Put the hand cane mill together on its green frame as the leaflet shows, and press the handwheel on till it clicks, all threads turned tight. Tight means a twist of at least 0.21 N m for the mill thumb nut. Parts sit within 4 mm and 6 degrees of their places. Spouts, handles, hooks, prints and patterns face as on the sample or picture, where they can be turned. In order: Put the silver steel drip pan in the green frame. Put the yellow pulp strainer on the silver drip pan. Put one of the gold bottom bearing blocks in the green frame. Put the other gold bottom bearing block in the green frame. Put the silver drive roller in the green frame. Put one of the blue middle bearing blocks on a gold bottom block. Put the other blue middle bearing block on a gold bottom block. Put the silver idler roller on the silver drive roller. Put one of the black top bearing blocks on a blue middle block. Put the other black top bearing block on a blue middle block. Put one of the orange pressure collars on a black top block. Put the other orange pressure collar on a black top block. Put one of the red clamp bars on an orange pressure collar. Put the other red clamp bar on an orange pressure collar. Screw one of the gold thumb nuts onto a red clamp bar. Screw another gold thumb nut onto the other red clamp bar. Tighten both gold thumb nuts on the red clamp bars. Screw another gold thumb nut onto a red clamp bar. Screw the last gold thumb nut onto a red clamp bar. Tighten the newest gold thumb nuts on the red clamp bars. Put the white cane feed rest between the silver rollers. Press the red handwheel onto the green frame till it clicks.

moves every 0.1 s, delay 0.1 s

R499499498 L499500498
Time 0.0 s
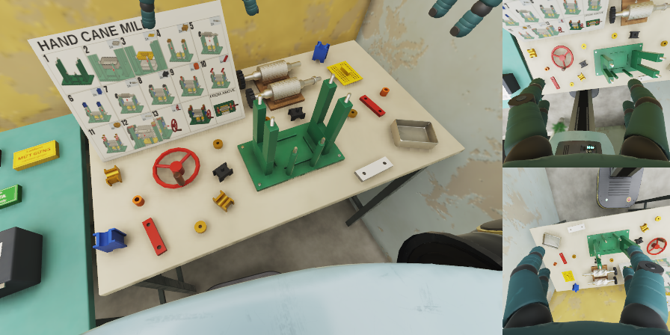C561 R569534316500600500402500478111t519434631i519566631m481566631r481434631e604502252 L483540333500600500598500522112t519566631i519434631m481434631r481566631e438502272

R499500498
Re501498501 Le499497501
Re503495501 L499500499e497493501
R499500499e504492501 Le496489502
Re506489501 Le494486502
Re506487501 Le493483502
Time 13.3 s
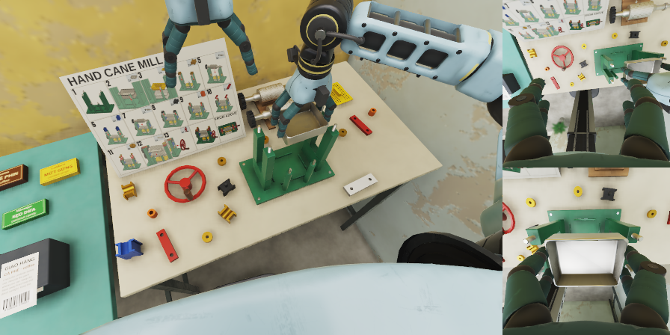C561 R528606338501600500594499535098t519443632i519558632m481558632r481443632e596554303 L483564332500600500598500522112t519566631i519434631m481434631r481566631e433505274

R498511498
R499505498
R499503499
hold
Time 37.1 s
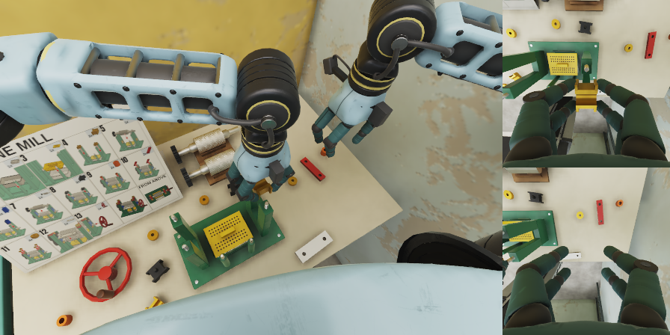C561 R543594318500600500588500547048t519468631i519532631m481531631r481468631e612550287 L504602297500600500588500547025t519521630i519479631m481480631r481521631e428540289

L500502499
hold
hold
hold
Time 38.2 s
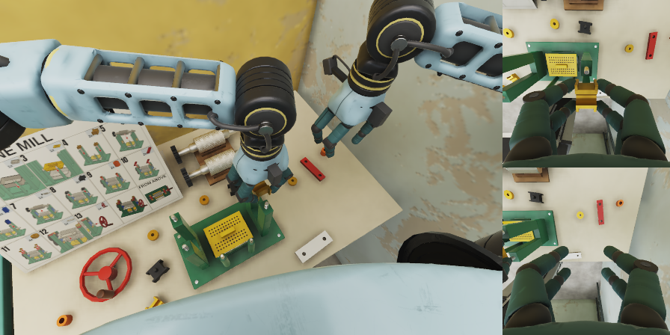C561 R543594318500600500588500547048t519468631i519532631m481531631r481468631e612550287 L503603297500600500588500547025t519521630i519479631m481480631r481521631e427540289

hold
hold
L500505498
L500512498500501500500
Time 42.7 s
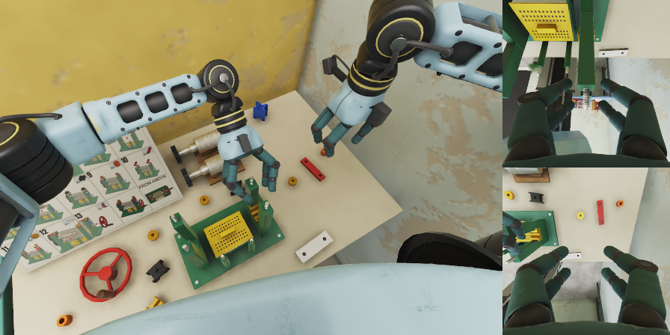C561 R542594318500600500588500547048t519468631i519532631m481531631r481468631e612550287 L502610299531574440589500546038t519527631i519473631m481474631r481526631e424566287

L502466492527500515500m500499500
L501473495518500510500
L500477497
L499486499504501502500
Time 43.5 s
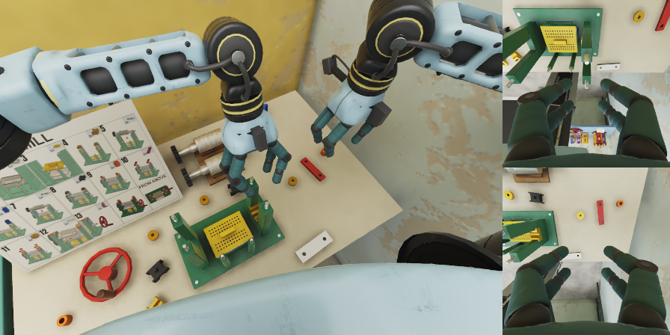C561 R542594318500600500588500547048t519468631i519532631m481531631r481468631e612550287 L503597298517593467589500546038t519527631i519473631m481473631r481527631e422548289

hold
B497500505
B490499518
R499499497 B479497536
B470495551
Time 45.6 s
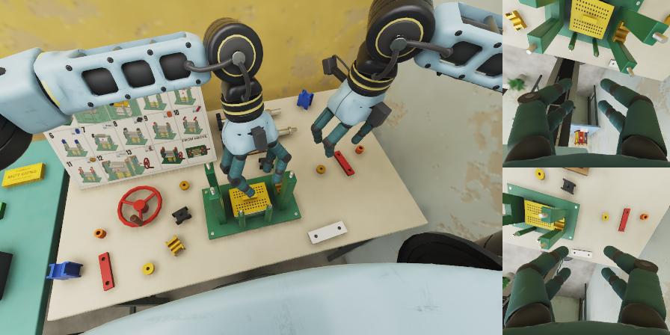C561 R542594318500600500588500547048t519468631i519532631m481531631r481468631e612550287 L503597298517593466589500546038t519527631i519473631m481473631r481527631e422548289

R496501502500504500500t500493500i500507500m500508500r500493500 L497493498t500501500i500499500m500499500r500501500
R492503506500509500500t500492500i500508500m500509500r500492500 L493488497501499501500
R485508515500518500500 L478488492504497503500
R477512523500528500500 L462492486506495505500r500501500
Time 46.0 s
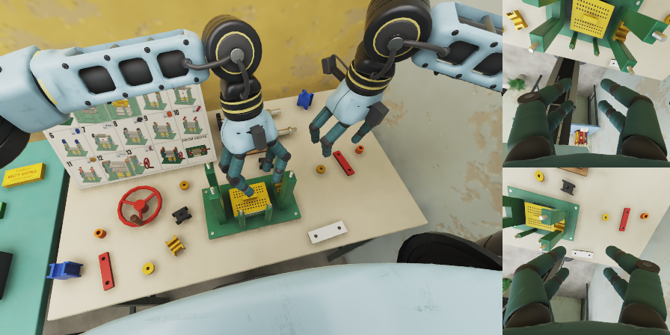C561 R541595319500600500590500543057t519463631i519537631m481536631r481463631e611550289 L502596298517593467589500546039t519528631i519472631m481472631r481527631e421547289

R467517533501539500500 L445501481509494507500
R459521541501549500500 L434509477511493508500
R454525547501556500500 L428516475512492509500
R452527551501560500500 L428522474512491509500
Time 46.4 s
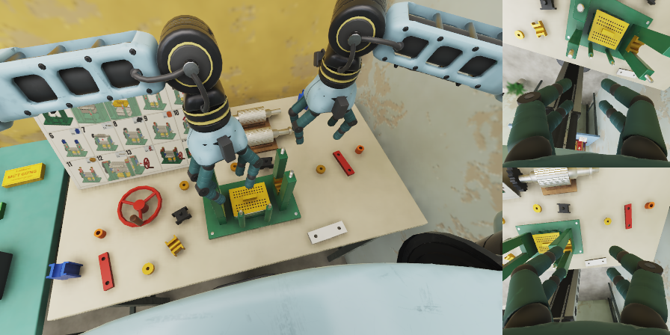C561 R534599327500600499599500513063t519460631i519540631m481540631r481460631e602553298 L490595294514596475586501551040t519528631i519472631m481472631r481528631e407544283

R451529552501562500500 L431530475511491509500
R452532552501562499500e440512529 L436538476510492508500
R453537551502561500500 L444550479509493507500
R455543548502557500500 L454560482508494506500
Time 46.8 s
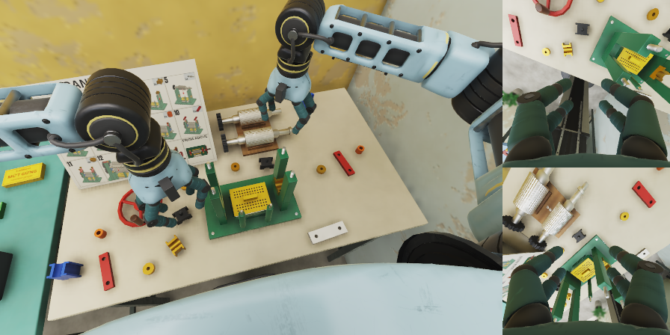C561 R518610346500600498581499441063t519460631i519540631m481540631r481460631e585558310 L465605287506599491580501560040t519528631i519472631m481472631r481528631e389546268

R462551541502549500500 L466568487506496504500
R470556533502539500500 L477573490504497503500e492528484
R481552522502526500500 L487572493e500528495
R489545512502516500500 L494567495e505525503
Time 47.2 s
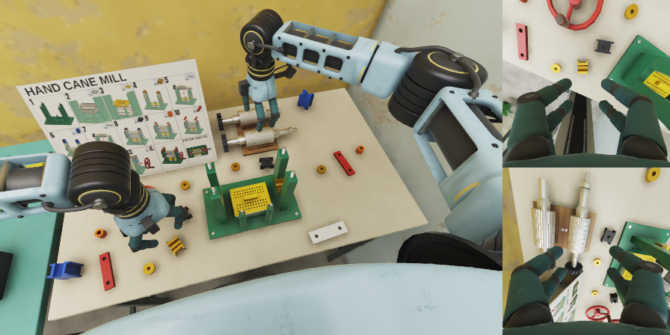C561 R505625361500600498535498406063t519460631i519540631m481540631r481460631e565564315 L452626283501600499576500565040t519528631i519472631m481472631r481528631e382554257

R496533505 L498554497e507523505
R499522502 L500540498
R501512500 L501528498
L501519498501500500500
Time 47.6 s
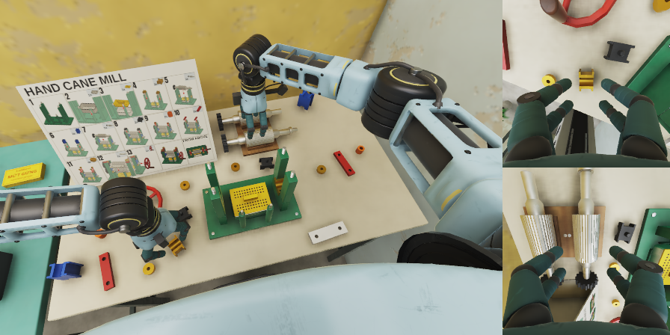C561 R502638364500600499522499402063t519460631i519540631m481540631r481460631e558569314 L450645282500600499575500566040t519528631i519472631m481472631r481528631e383562258

L500511499
hold
hold
hold
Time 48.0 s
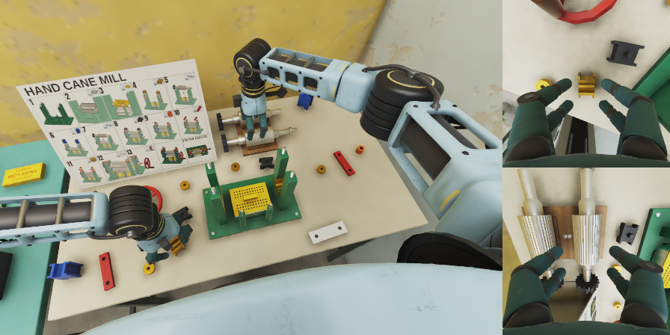C561 R502639364500600500522500402063t519460631i519540631m481540631r481460631e558569314 L450650282500600500575500566040t519528631i519472631m481472631r481528631e384564258

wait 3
R501499500 L502500499
hold
hold
R501499499
hold
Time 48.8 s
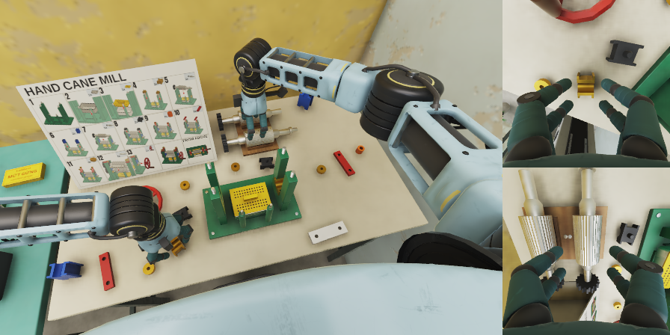C561 R502639364500600500522500402063t519460631i519540631m481540631r481460631e558569314 L450650282500600500575500566040t519528631i519472631m481472631r481528631e384564259

hold
L501505499
L501511499
R501500499 L501518498
L501521498t500495500i500505500m500504500r500495500
L501519498
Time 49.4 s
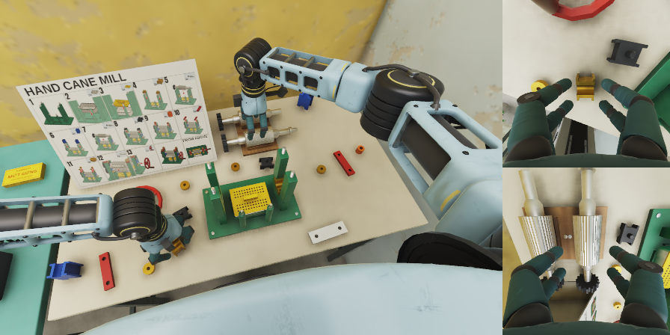C561 R502639364500600500522500402063t519460631i519540631m481540631r481460631e558569314 L450653282500600500575500566040t519528631i519472631m481472631r481528631e385566259

L501515498m500504500r500495500
Lt500495500i500505500m500504500r500495500
L500504499i500505500m500504500r500495500
Li500501500m500504500
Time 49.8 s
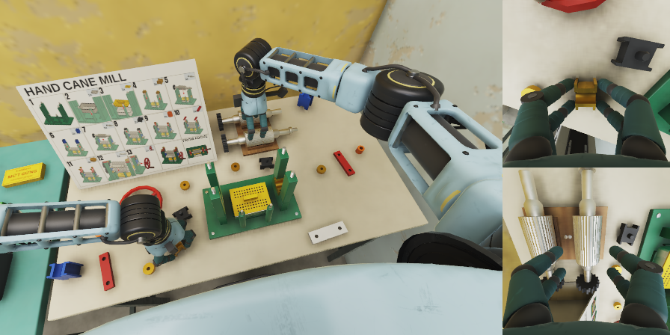C561 R502639364500600500522500402063t519460631i519540631m481540631r481460631e558569314 L450659281500600500575500566030t519523631i519477631m481476631r481523631e386569260

Li500503499r500497499
Lt500495498i500508497m500507498r500492497
L500499500t500492497i500514496m500512496r500488496
L500494499m500513496r500488496
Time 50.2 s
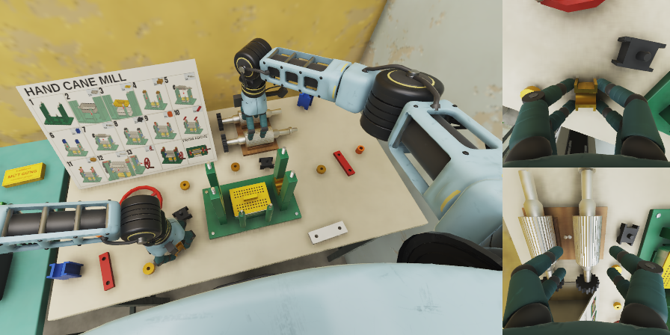C561 R502639364500600500522500402063t519460631i519540631m481540631r481460631e558569314 L450659281500600500575500566027t519521631i519478631m481478631r481521631e386569260

L501485499i500513496
L502470500500501500500
L503455501500502501500e493478500
L508439505500504501500e495472504
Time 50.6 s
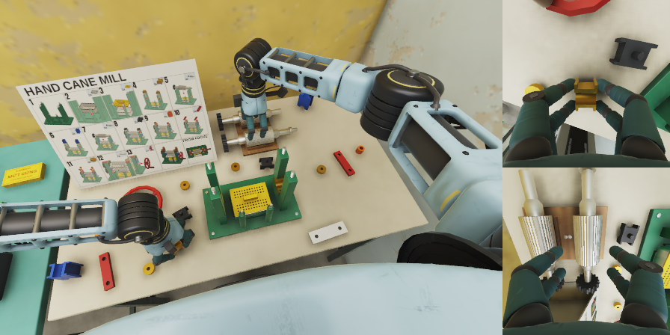C561 R502639364500600500522500402063t519460631i519540631m481540631r481460631e558569314 L450655281500600500575500566025t519520630i519479631m481479631r481520631e385567259

L513429510500506500500e499467509
L519425515500509500500e506467516
L524425520500512500500e512467522
L529426524500515500500e519467529
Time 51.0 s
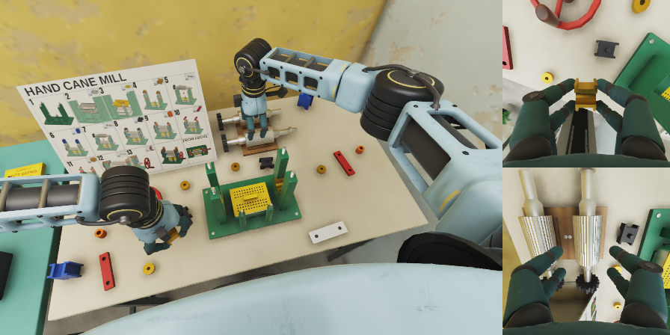C561 R502639364500600500522500402063t519460631i519540631m481540631r481460631e558569314 L454634284500600500579499561025t519520630i519479631m481479631r481520631e384557261

L533428527500516500500e526466531
L536431529499518500500
L538434530500518500500
L539443530500519500500
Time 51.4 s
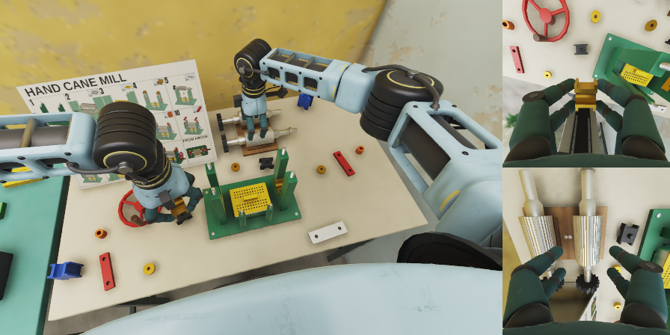C561 R502640364500600500522500402063t519460631i519540631m481540631r481460631e558569314 L462614292500600501587500549025t519520630i519479631m481479631r481520631e391547270

L537456529500518500500
L531483524500515500500
L523507518500511499500
L513521510
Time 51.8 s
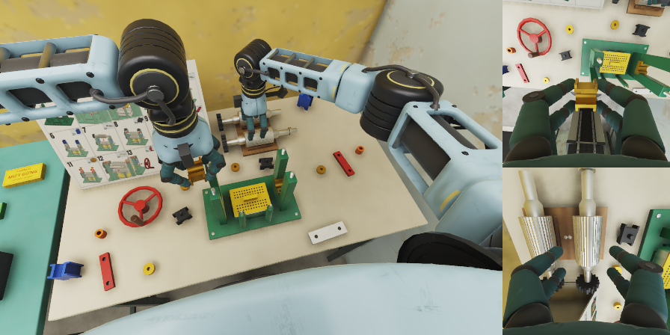C561 R502640364500600500522500402063t519460631i519540631m481540631r481460631e558569314 L475596303499600500596501528025t519520630i519479631m481479631r481520631e403540279

L506523504501503499500
L501517501
L500510499
L500505499
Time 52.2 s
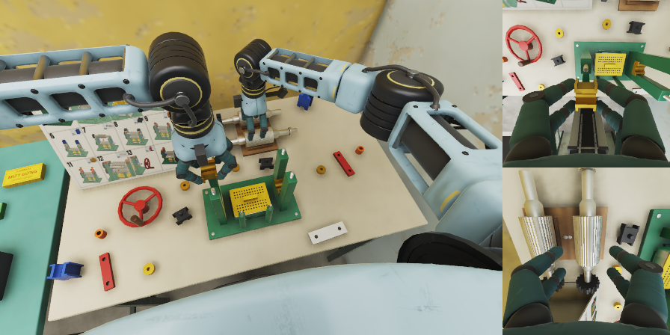C561 R502640364500600500522500402063t519460631i519540631m481540631r481460631e558569314 L479602305500600500598500522025t519520630i519479631m481479631r481520631e406543281

hold
L500501499
hold
hold
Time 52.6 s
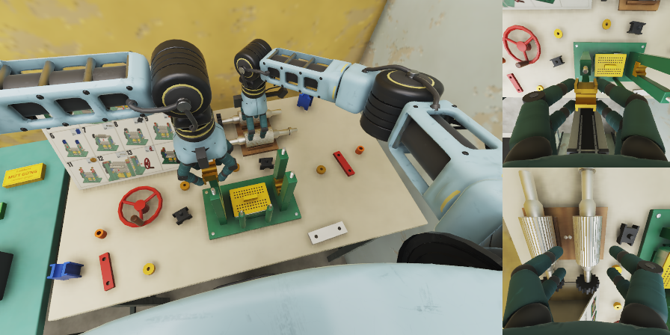C561 R502640364500600500522500402063t519460631i519540631m481540631r481460631e558569314 L479604306500600500598500522025t519520630i519479631m481479631r481520631e406544282

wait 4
L499499498
hold
hold
hold
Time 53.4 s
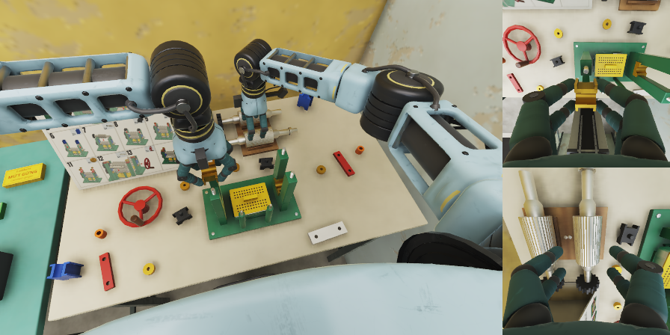C561 R502640364500600500522500402063t519460631i519540631m481540631r481460631e558569314 L479604305500600500598500522025t519520630i519479631m481479631r481520631e406544281

hold
L500505499500501501500
L500511498
L500516498499501501500
L500517498
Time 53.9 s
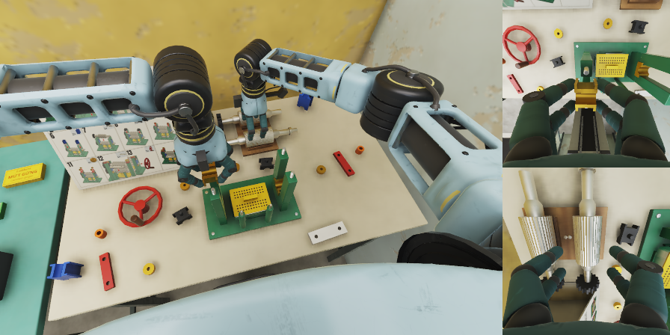C561 R502640364500600500522500402063t519460631i519540631m481540631r481460631e558569314 L479606305499600500598501521025t519520630i519479631m481479631r481520631e406545282

L500517498
L500516499
L500517499498500500500
L500516500493500499500
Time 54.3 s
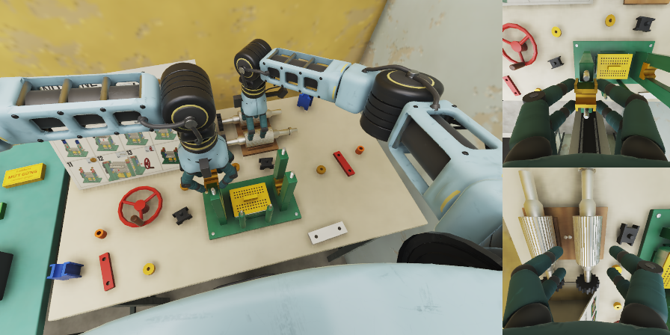C561 R502640364500600500522500402063t519460631i519540631m481540631r481460631e558569314 L479612305499600499598501521025t519520630i519479631m481479631r481520631e407548282

L499512502483500496500
L499506504472499493500
L498502505463499491500
L498500507459499490500
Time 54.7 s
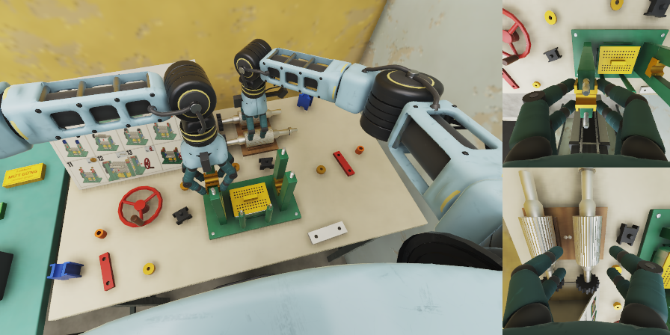C561 R502640364500600500522500402063t519460631i519540631m481540631r481460631e558569314 L478616306503598478598502521025t519520630i519479631m481479631r481520631e408552283

L498501507457500489500
L498503508459500489500
L499509506468500492500
L499517503478499495500
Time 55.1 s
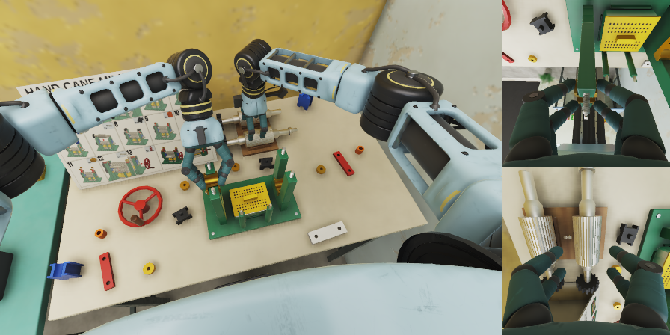C561 R502640364500600500522500402063t519460631i519540631m481540631r481460631e558569314 L478616308513576436598501521025t519520630i519479630m481484629r481515629e418561286

L500526500
L500533498496500499500m500501500
L500538498
L499539498
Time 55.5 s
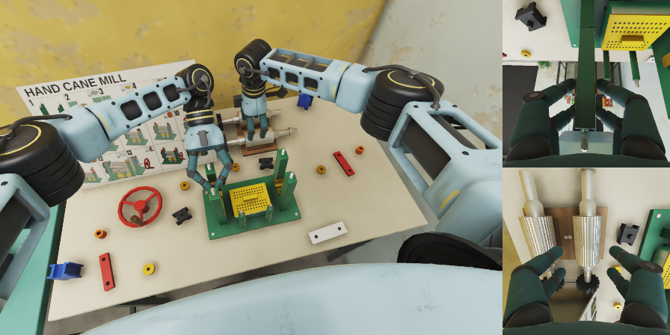C561 R502640364500600500522500402063t519460631i519540631m481540631r481460631e558569314 L478623308515566426598501521025t519520630i519479630m481490627r481509627e427568287

L500535498
L500528498
L500519498
L500513498
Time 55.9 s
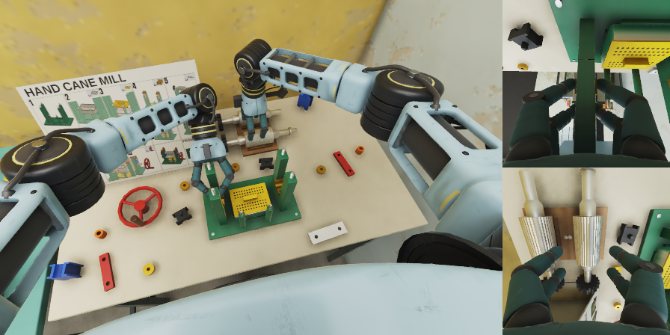C561 R502640364500600500522500402063t519460631i519540631m481540631r481460631e558569314 L478635308515565426598501521025t519520630i519479630m481490628r481509627e433573286

L499507499
hold
L500501498500500500500
L500500498
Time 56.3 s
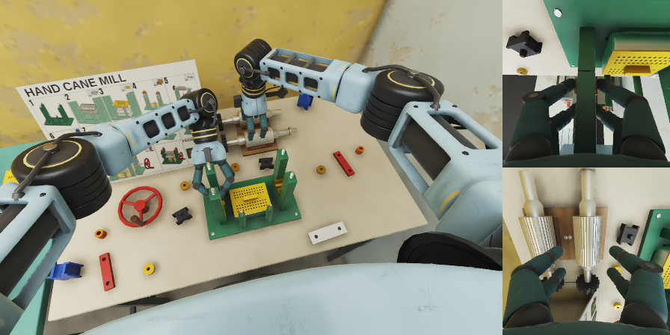C561 R502640364500600500522500402063t519460631i519540631m481540631r481460631e558569314 L478639308515566426598501521025t519520630i519479631m481490628r481509627e435575286

hold
hold
R499504497 Lt500497499i500506498
R499510495501501500500 L500498498t501500500i500499500
R499520495 L499497498t500502500i500498500m500498500r500502500
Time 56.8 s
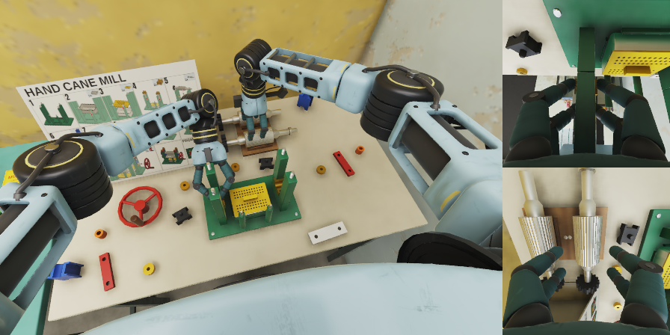C561 R502640364500600500522500402063t519460631i519540631m481540631r481460631e558569314 L478639308515566426598501521025t519521630i519479631m481490628r481509627e435575286

R499528496 L499496498t500504500i500496500m500495500r500505500
R500530498 L499490499t499506500i500495500m500489502r500511502
R500528498t500506500i500494500m500494500r500506500 L500482499m500488502r500513503
R500520499t500512500i500488500m500488500r500512500 L500465499t500502500i500498500m500489502r500512503
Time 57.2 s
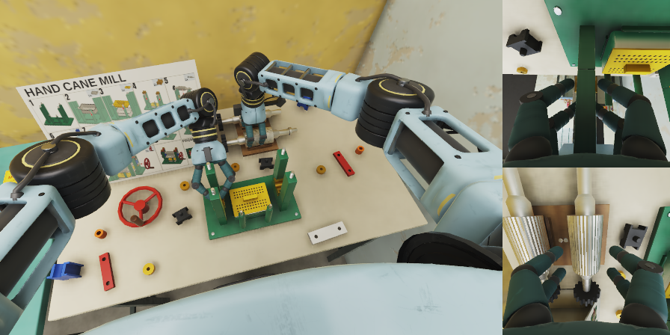C561 R501648363500600500521500402063t519460631i519540631m481540631r481460631e556573313 L478638308515566426598501521034t519525630i519475631m481486628r481513627e434574286

R500514498m500488500r500512500 L499449498t500500501m500492502r500508502
Rt500507499i500489498m500488498r500511498 L499436497504500501500r500505502
Rt500516496i500475493m500475493r500524493 L500431496509500502500m500497501r500503501
Rt500527491i500460484m500460484r500539484 L501434494521500505500
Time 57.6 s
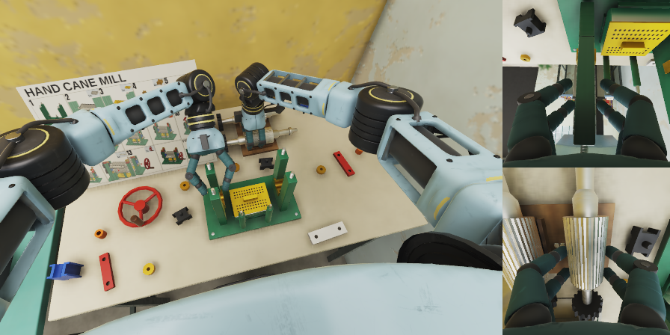C561 R502654363500600500521500402047t519468631i519532631m481532631r481468631e554575312 L478624308515567427598501521038t518527631i519473631m481475630r481525630e427568287

Rt500529489i500458481m500458481r500542481 L501441491531500507500t500501500i500499500m500498500r500502500e458451493
L500451490533500508500r500502500e463453491
L498461490528499507500e474461491
Rm500458481 L487469489518495507500
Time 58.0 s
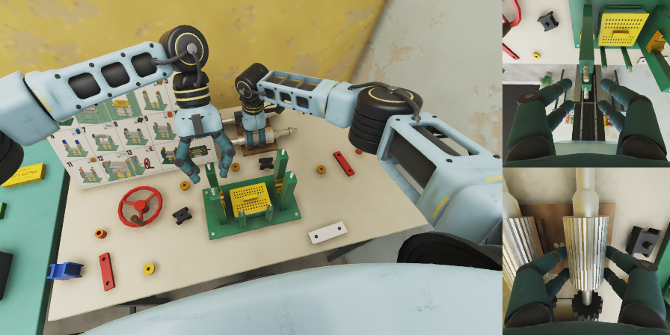C561 R502654364500600500521500402044t519470630i519531631m481531631r481470631e554575312 L478604307510586450598501521039t518527631i519473631m481473631r481527631e414553285

L474476486510489507500
L455492479506481509500
L441508473505474510500
R500495498 L431521468505470511500
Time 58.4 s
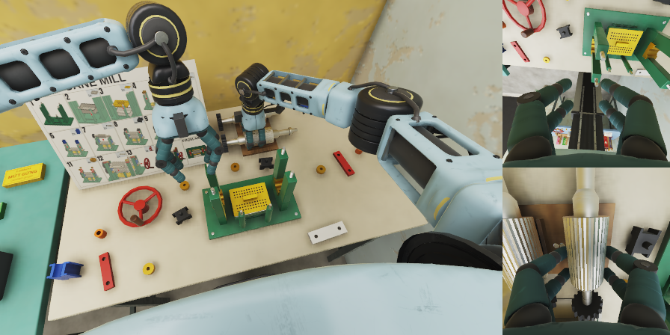C561 R501654364500600500521500402044t519470630i519531631m481531631r481470631e554575312 L471596303506594467595505532039t518528631i519472631m481472631r481528631e403545280

R500487498 L428527466505468511500
R500470497 L427530465506467511500
R499450495 L427530463506466511500
R499432488 L427530462506466510500
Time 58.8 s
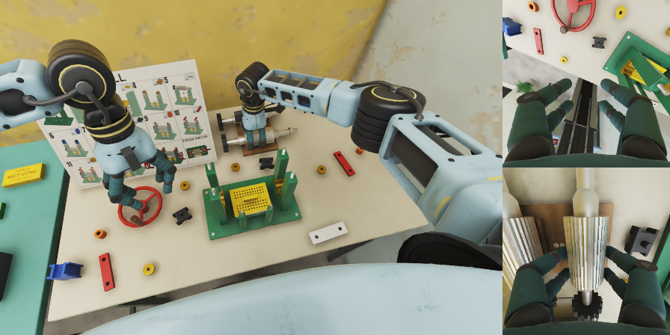C561 R502652363500600500521500402044t519470630i519531631m481531631r481470631e556574311 L448604293506597475577512563039t518528631i519472631m481472631r481528631e384546260

R499418479 L428530462506466509500
R497415469 L427530463507466509500
R496418460 L427531464507466508500
R495426452 L426531464507466507500
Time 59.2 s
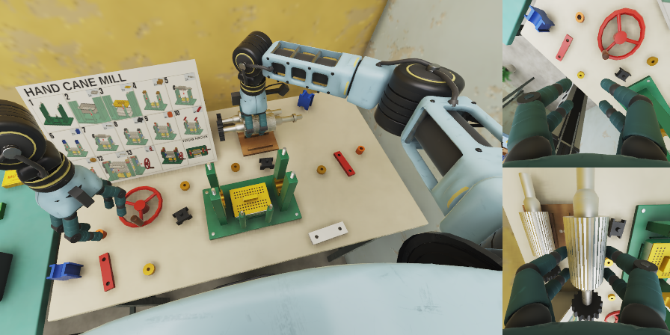C561 R501629358500600501521501402044t519470630i519531631m481531631r481470631e565565314 L424614283504599485546511588039t518528631i519472631m481472631r481528631e373550233

R495431445 L427532464507466506500
R495436440e507485501 L430535465507467506500e514503430
R494441437e506482501 L436539467506470505500
R494447433e503484501 L451542474505477504500
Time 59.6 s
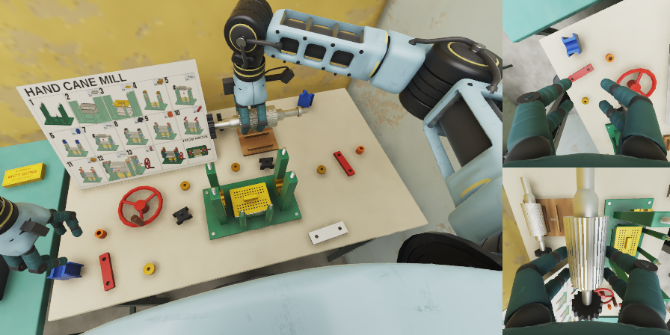C561 R499607342500600501521501402044t519470630i519531631m481531631r481470631e571558315 L401624273502600495509505600039t518528631i519472631m481472631r481528631e374551206

R493454431e499477502 L466543481503485503500e504501488
R494472434e497477503 L481535489502492502500
R495492441e495486502 L491526494e500506501
R497511457e496499501 L498514497e497501505
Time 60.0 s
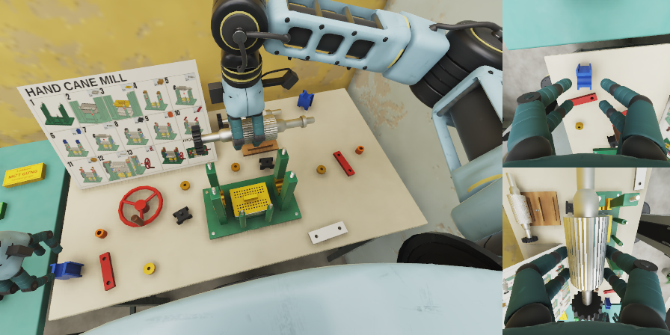C561 R496593321499600501521501402044t519470630i519531631m481531631r481470631e571552315 L387638268501600500487501599039t518528631i519472631m481472631r481528631e376551198

R499522473e497509500
R501524487e500510500 Le499498504
R501518494e500507500
R502509497e500504500
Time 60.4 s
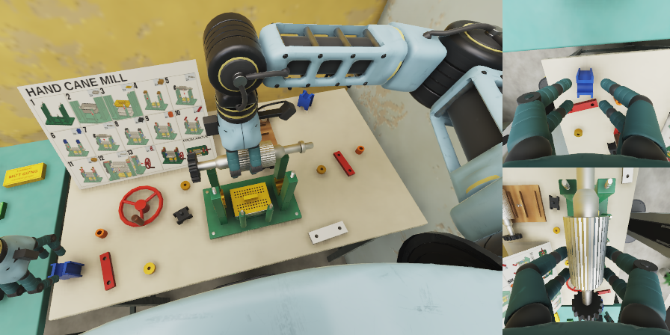C561 R495600310500600501521501402044t519470630i519531631m481531631r481470631e571554315 L387642267500600500486500599039t518528631i519472631m481472631r481528631e376552200

R501501498e499502500
Re499500500
hold
hold
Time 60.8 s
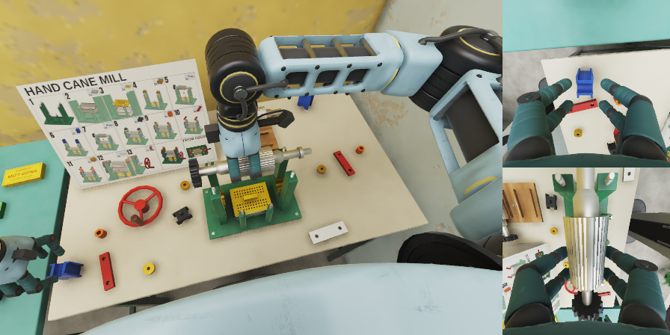C561 R495603309500600500521500402044t519470630i519531631m481531631r481470631e571555315 L386641267500600500486500599039t518528631i519472631m481472631r481528631e376552199

hold
Rt500527491
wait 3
R502502499
R503511499 L502499499
R503525499
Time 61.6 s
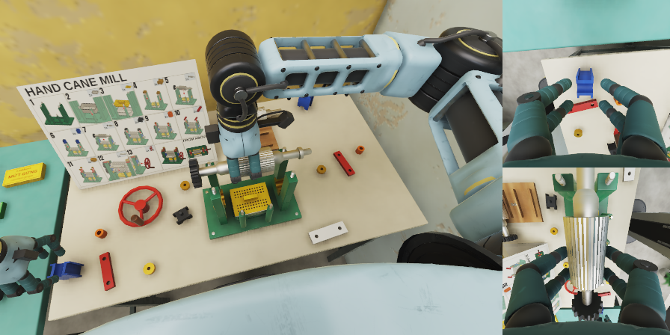C561 R495603309500600500521500402044t519470630i519531631m481531631r481470631e571555315 L386641267500600500486500599039t518528631i519472631m481472631r481528631e376552199

R502536499
R502545499
R502549498
R502549498
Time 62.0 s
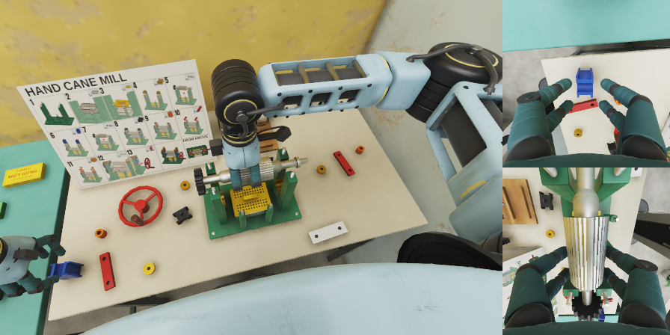C561 R495613310500600500521500402044t519470630i519531631m481531631r481470631e571561314 L387641267500600500486500599039t518528631i519472631m481472631r481528631e376552199

R501544498
R501533498e496512498
R501522498e497507499
R501514498e497503500
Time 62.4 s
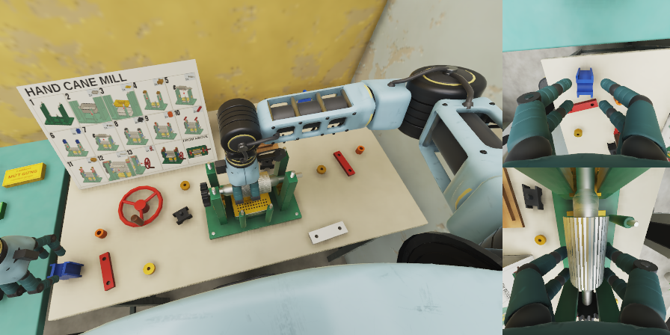C561 R495632310500600500521500402044t519470630i519531631m481531631r481470631e571567313 L387641267500600500486500599039t518528631i519472631m481472631r481528631e376552199

R501509499
R501507499
R501505499
R501502499
